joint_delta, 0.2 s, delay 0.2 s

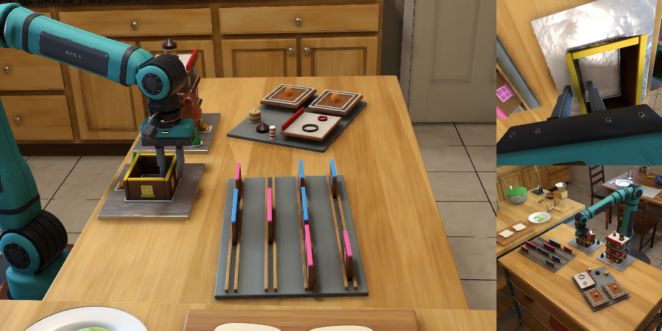R joints 3 -14 118 0 76 -106, 506 -23 915, 0 -1 -100, -97 -23 0, 29. Base. Camera 1120 -1228 1597, -30 84 -45, 95 31 -5

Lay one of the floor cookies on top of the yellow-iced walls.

R475504443505554549513 B500500500
